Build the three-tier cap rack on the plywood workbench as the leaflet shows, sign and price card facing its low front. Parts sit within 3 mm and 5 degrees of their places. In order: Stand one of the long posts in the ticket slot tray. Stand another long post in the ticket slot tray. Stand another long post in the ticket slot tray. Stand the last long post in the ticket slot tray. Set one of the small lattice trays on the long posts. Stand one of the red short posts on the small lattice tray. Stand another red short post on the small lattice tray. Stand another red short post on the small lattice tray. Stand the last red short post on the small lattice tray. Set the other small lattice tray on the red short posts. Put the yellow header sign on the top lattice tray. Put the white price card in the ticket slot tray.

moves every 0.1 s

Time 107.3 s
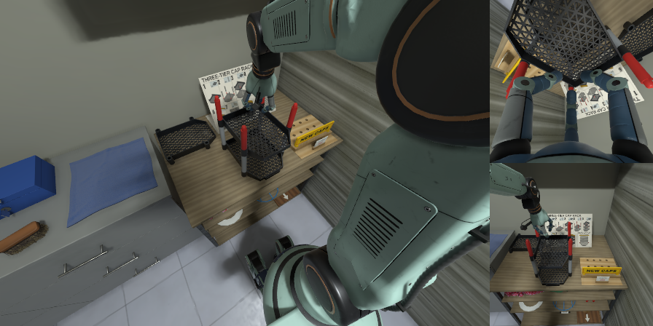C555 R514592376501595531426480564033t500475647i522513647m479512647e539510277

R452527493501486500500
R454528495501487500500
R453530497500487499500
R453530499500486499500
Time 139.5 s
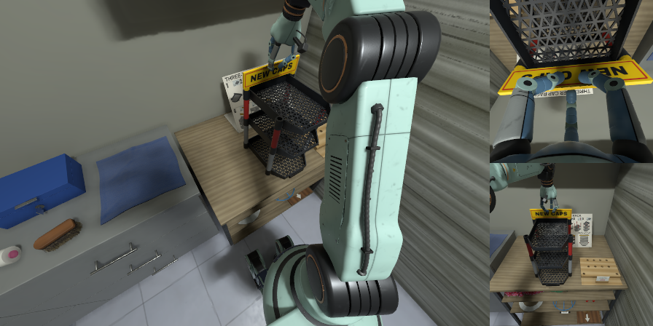C555 R529573410486597522401485504027t500479647i519511646m481511647e543528310

R513471492499503500500
R527480492499505501500
R541492492499507502500
R550506493499508502500
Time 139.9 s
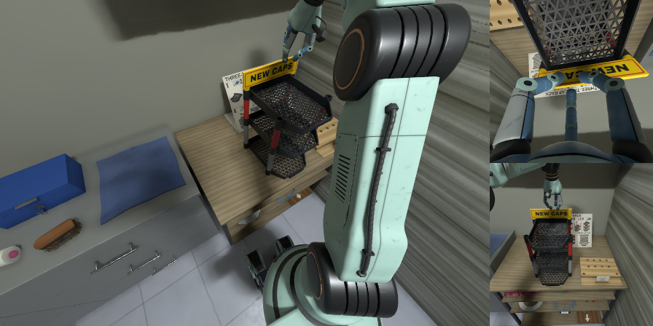C555 R543565406486597522402483513026t500479647i519511646m482511647e547526308

R553515494498510502500
R552521496498511502500
R551524497498511502500
R550526498498512502500
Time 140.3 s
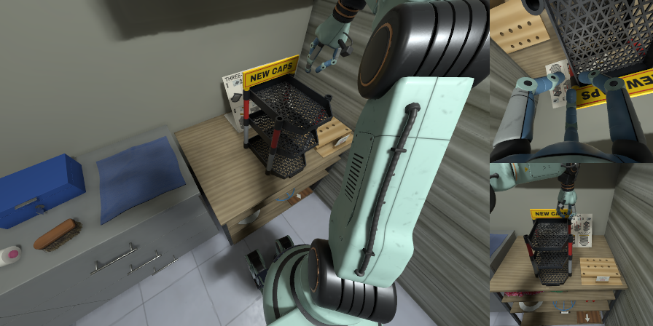C555 R565574404486597522406480529026t500479647i519511646m482511647e554524306

R550529498498513502500
R548530499498513502500
R546531500498513502500
R544536501498513502500
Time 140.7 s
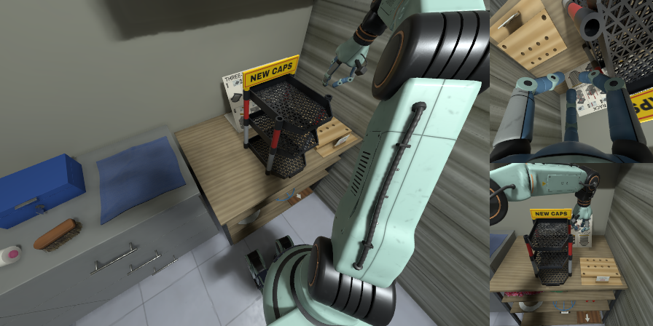C555 R586587403486597521415478547026t500479647i519511646m482511647e562527308

R541539500498513502500
R539541499498513502500
R537542498499513502500
R537542496499513502500
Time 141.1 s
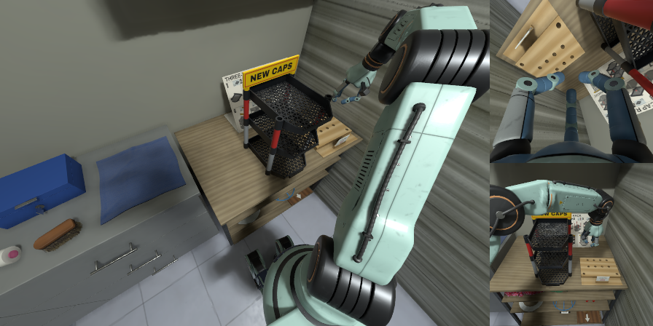C555 R601603403487597521425476561026t500479647i519511646m482511647e570532312

R538540494498513502500
R539540493498512501500
R538541493499511501500
R536541494499511502500
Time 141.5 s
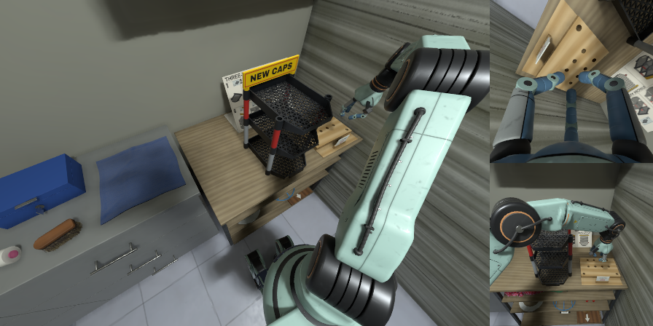C555 R620623399487597521439476576026t500479647i519511646m482511647e579539315

R535544494498510502500
R530545495499509501500
R524543495499508501500
R515534496499506501500
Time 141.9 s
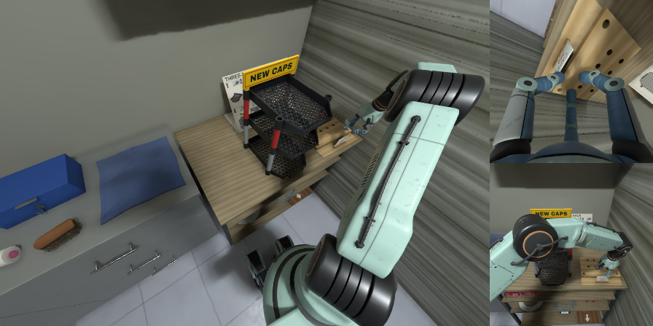C555 R631640397487597521449476583026t500479647i519511646m482511647e588549319

R507522499500503500500
R501511500
hold
hold
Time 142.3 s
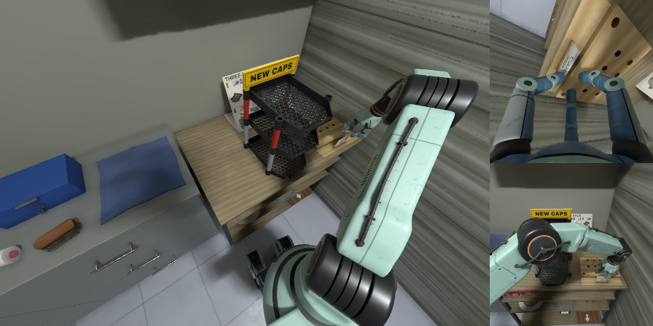C555 R632646397488597521451476584026t500479647i519511646m482511647e590552320

hold
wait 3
R499506502
R498513504
R498522504t500504498i496497498m505497498
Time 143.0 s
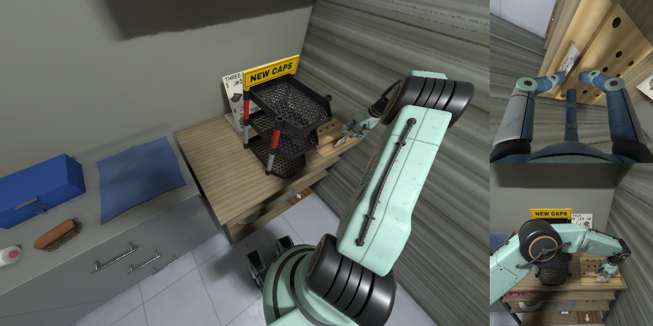C555 R632649398488597521451476584026t500479647i519511646m482511647e590554321

R499526503t500502500i498499500m502499500
R500523502t500503499i497498499m503498499
R500516501t500505498i494496497m506496497
R500508500t500499501i500500501m499501501
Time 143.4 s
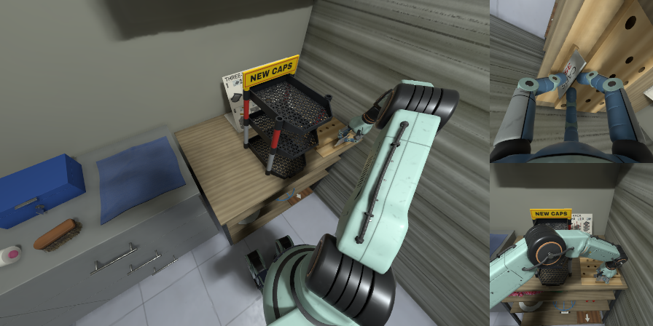C555 R632658399488597521451476584017t500483645i515508645m486508645e591559323

hold
hold
Rt500504500i497498500m503498500
Rt500505500i496498500m504497500
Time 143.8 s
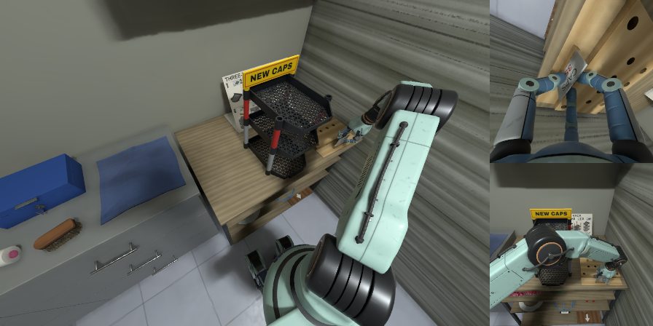C555 R632659399488597521451476584019t500482647i515509647m484509647e591559324

Rt500505500i496498500m504497500
Rt500505500i496498500m504498500
Rt500505500i496498500m505498500
Rt500505500i496498500m505498500
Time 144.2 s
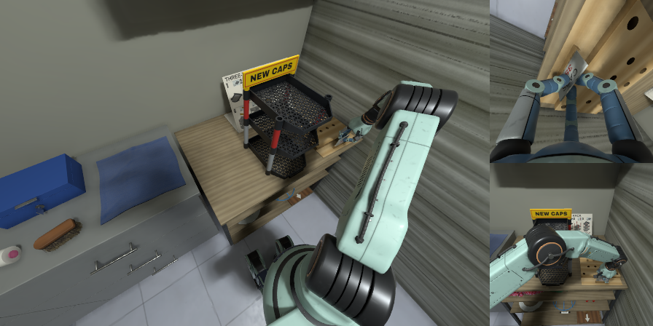C555 R632659399488597521451476584008t500489647i511506647m489506647e591559324

Rt500500499i495497500m505497500
Rt500499499i495496499m505496499
Ri494496499m505496499
Rt500506498i496497497m504497497
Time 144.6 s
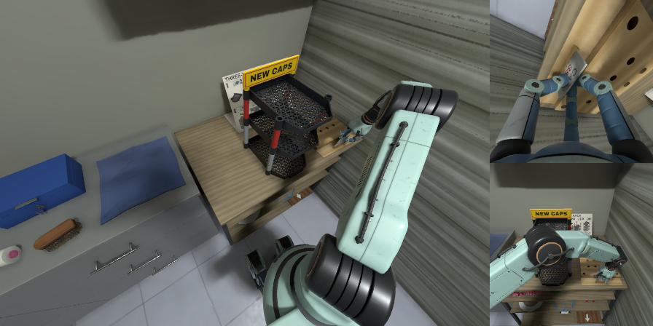C555 R632659399488597521451476584003t500487647i507504647m493504648e591559324

Rt500510496i493496494m508495494
Rt500512495i489494492m511493492
hold
hold
R499497500t500509496i491494494m509494494
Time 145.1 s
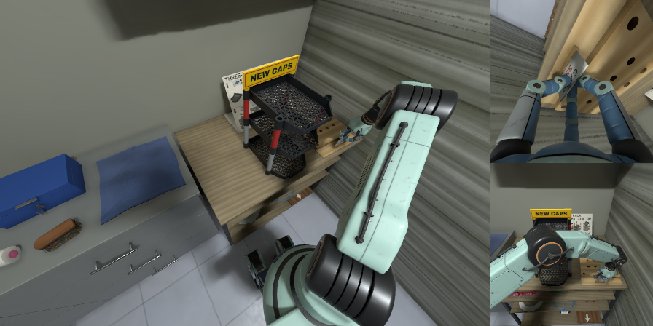C555 R632659398488597521451476584001t500490647i506505646m494505646e591559324

R499492500t500508496i492494495
R500486500m508494495
R500480501t500507497i493495496m507494495
R500478500m507495495
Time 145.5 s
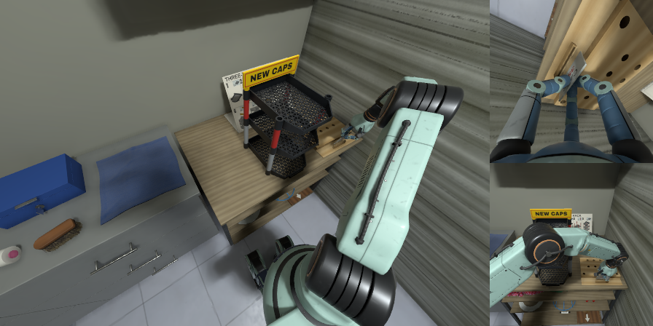C555 R631653399488597521451476584001t500490647i506505646m494504646e590556322

R500478500
R500483500i494495496m507495496
R500489500m506495496
hold
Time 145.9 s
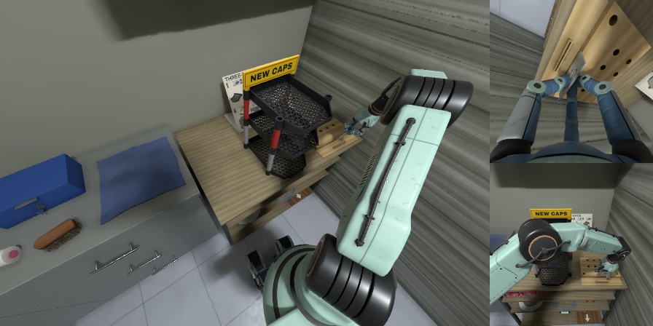C555 R631646398488597521451476584001t500490647i506505646m494505646e589553321

R501498500i494496496
hold
hold
hold
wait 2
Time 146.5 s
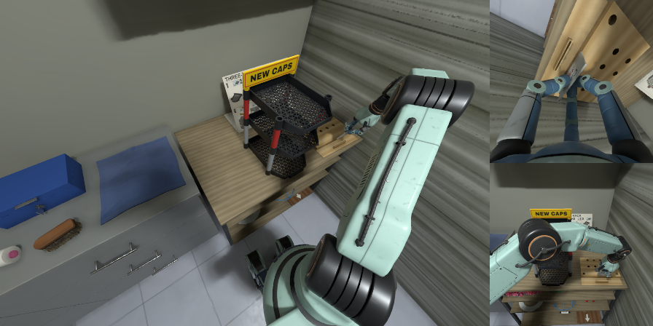C555 R632645398488597521451476584001t500490647i506505646m494504646e589553321

R497494498
R494488493500500501500
R486482482501499502500
R478480471501499503500
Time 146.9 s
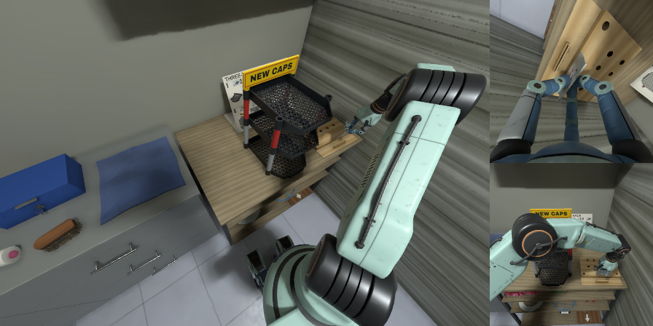C555 R628641395487597522451474584001t500490647i506505646m494504646e587547318

R471483463501499504500
R467489460502498505500
R466495460502498505500
R465500460502498506500
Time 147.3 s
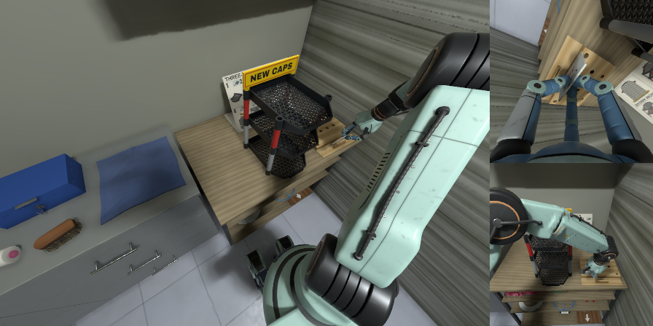C555 R615636379480595525451469582001t500490647i506505646m494504646e578530307

R465503459501498506500
R465506460501498506500
R464508461502497506500
R463510463502497506500
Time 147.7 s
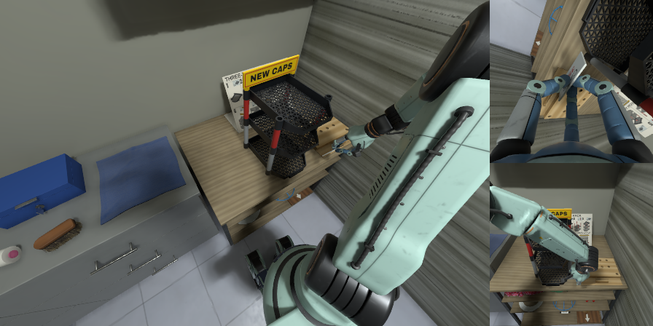C555 R601637364473592527452463579001t500490647i506505646m494504646e571522298

R461512465501498506500
R460514469500498506500
R458517477501498505500
R459519486501498505500
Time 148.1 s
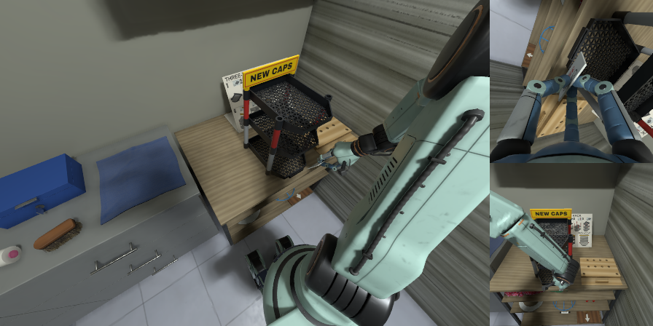C555 R581644349464589529453456576001t500490647i506505646m494504646e566518294

R466519496
R477516504500499502500
R486513506500500502500
R492510505
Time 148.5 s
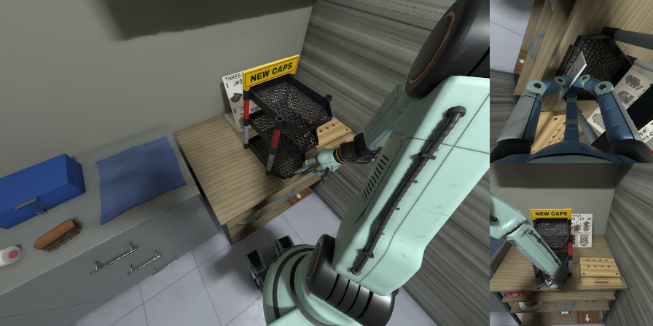C555 R569651349460587529454454576001t500490647i506505646m494504646e565521298

R497505503
hold
hold
hold
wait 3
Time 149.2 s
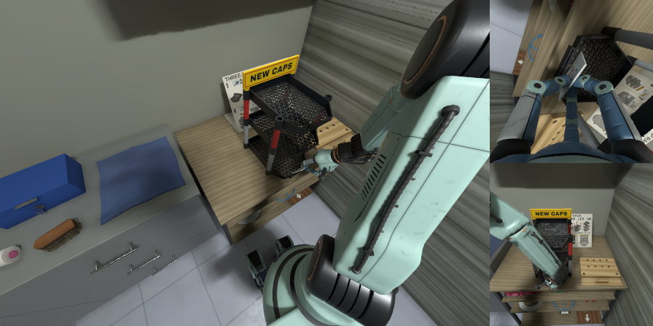C555 R569652349460587529454454576001t500490647i506505646m494504646e565522300

R500504498501498500500
R500508497502497499500
R500507498
R500505500
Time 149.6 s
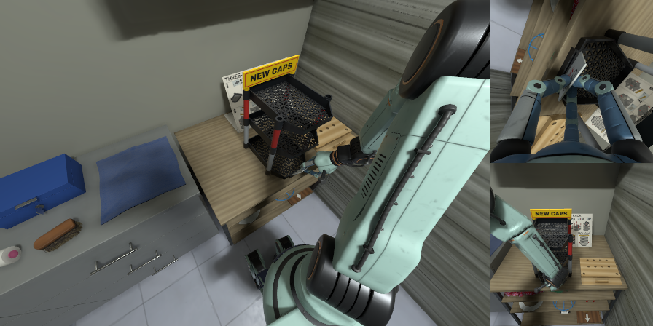C555 R569655349460587529452453574001t500490647i506505646m494504646e566523301

R500504500
R500504500
R500503500
R500503500
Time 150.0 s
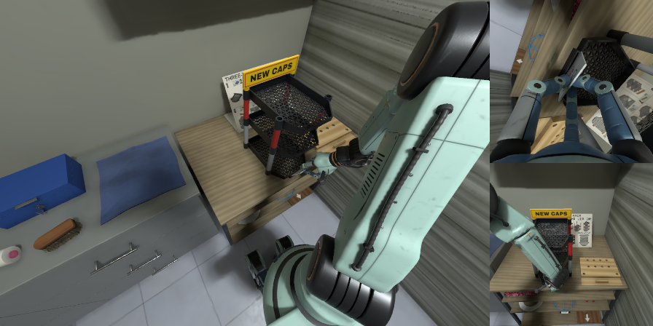C555 R569656349460587529452453574001t500490647i506505646m494504646e567524302

R500502499
R501501498
R501500498
R501500498
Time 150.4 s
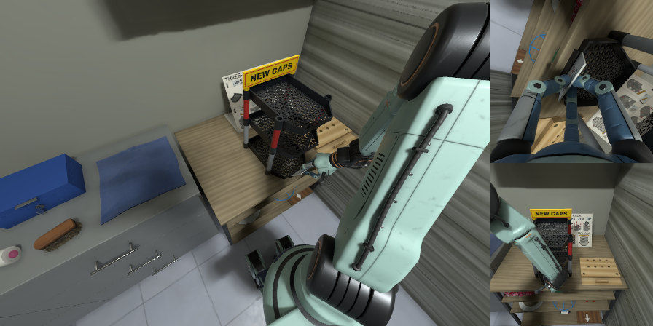C555 R569657348460587529452453574001t500490647i506505646m494504646e567524302

R501501499
R500502500
R498501503
R496500505
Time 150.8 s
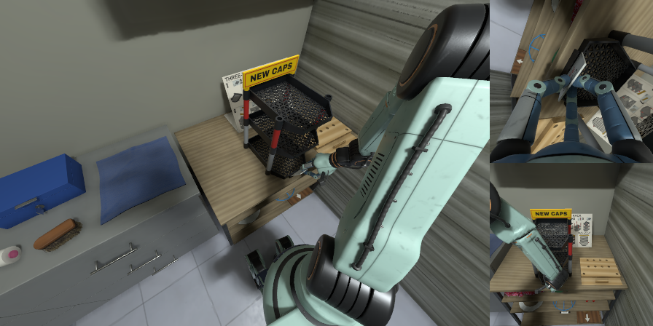C555 R569657349459587529452453574001t500490647i506505646m494504646e567524303

R495499507
R495498509
R494499511
R494500510
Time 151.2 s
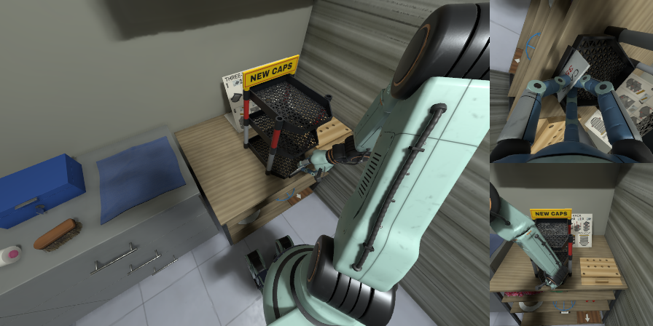C555 R566656352460587529452453574001t500490647i506506646m494505646e565524304

R496500506
hold
hold
Rt500506497i495493496
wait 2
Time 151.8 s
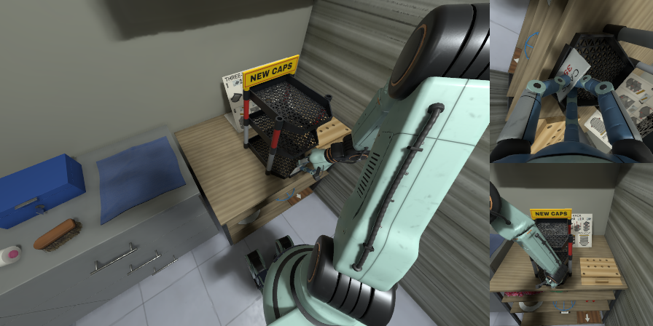C555 R566656353460587529452453574002t500490647i506506646m494505646e565524304

R501500502500499500500
R503500502500498500500
R504500502
R503501502
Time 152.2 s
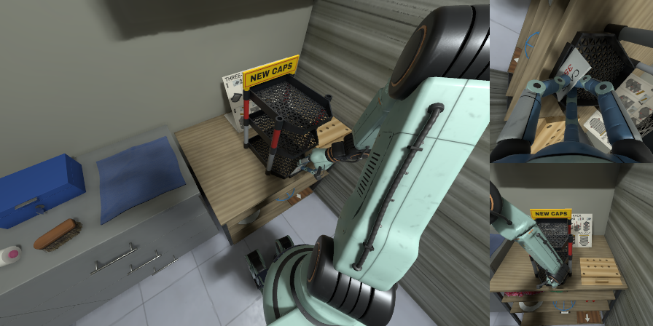C555 R567656354459587528450453573002t500489647i506506646m494505646e565525304

R499502501503500497500
R495504499505501494500
R494506498505501492500
R495507499505501492500i495492496m507495496
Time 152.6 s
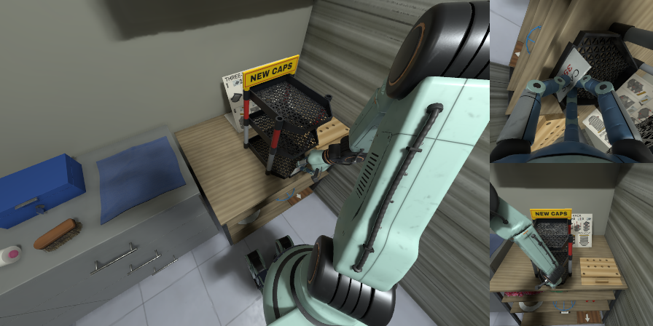C555 R566658354466588533448453571002t500490647i506506646m494505646e563524304

R496506500
R497505501
hold
hold
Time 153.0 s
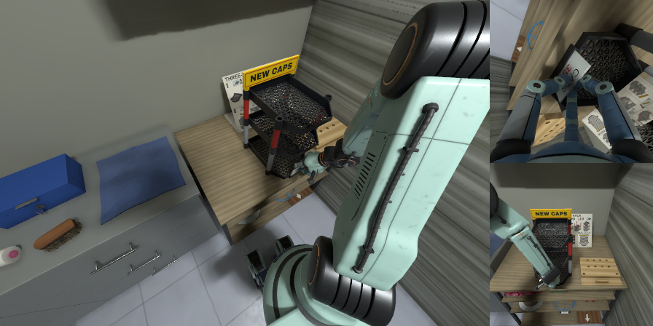C555 R564660354470589535446454570002t500489647i507506647m494505646e562524304

hold
R500501501
hold
Rt500506498i495491496m507496496
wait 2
Rt500503499i497495498m503498498
Rt500500499i500500499m500499500
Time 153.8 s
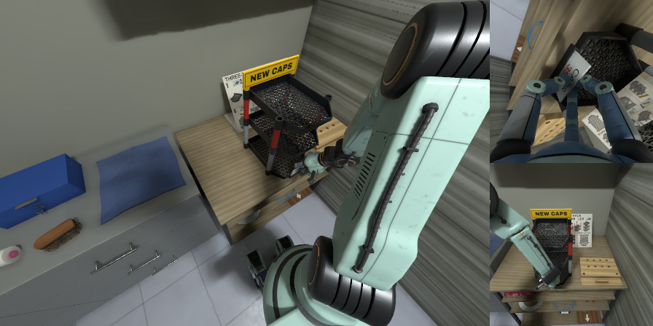C555 R564660354470589536446454570003t500489647i507507647m494506647e562524304

Rt500498500i502501500m498501500
Rt500496500i504502500m496502500
Rt500489500i510504499m489505499
Rt500482499i517507499m484508499
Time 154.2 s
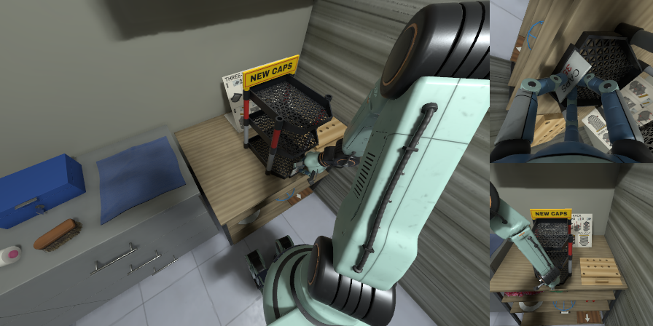C555 R564660354470588536446453570018t500481647i513510646m487509646e562524304

Rt500489500i513505500m488506500
Rt500496500i507502501
hold
Rt500501500
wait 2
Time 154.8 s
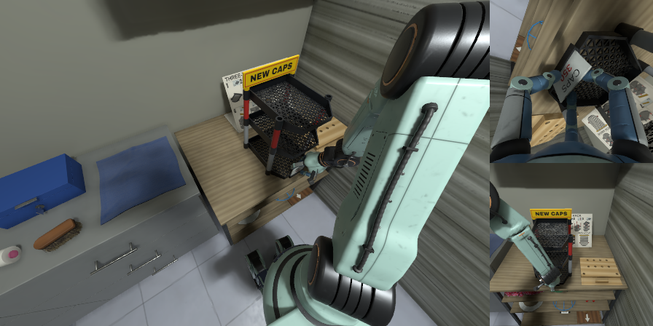C555 R564660354470588536446453570036t500474646i523513647m478513646e562524305

R501493499t500488500i510506499m489506500
R502486497
R505483493t500491500i508505500
R509482488
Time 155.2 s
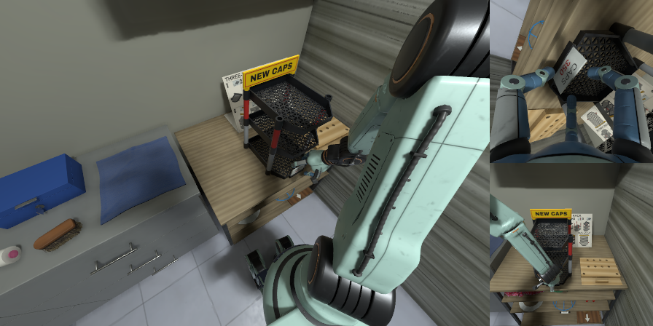C555 R566654352470588536446453570059t500462647i532519646m468519646e561521300

R517481478499500500500m499500500
R522480469498500500500
R522475469499500500500
R519471473501499500500
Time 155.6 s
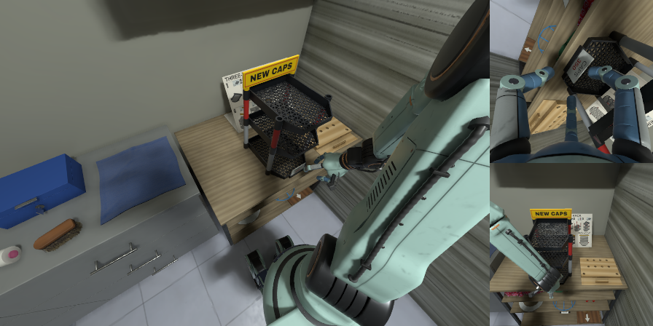C555 R575644340470589535446454570059t500462647i533519647m467519646e560515288

R513477481
R507485488
R503493495
hold
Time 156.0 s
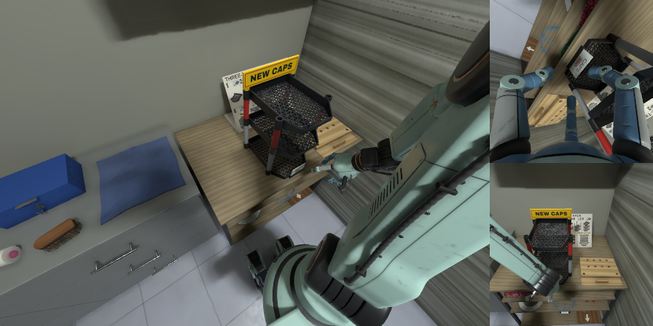C555 R578638335470588536446453570059t500462647i533519647m467519646e558511281

R500500500
hold
hold
hold
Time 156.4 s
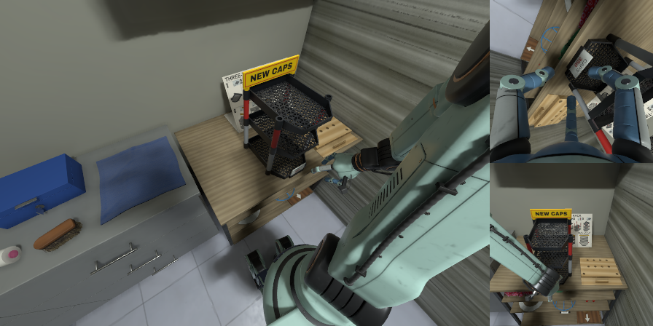C555 R578638335470588535446453570059t500462647i533519647m467519646e558511281

hold
hold
hold
hold
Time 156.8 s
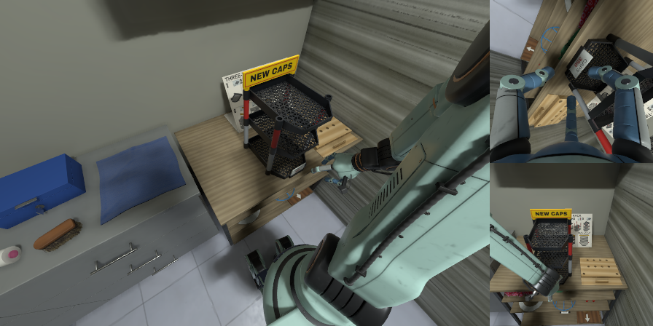C555 R578638335470588535446453570059t500462647i533519647m467519646e558511281

done
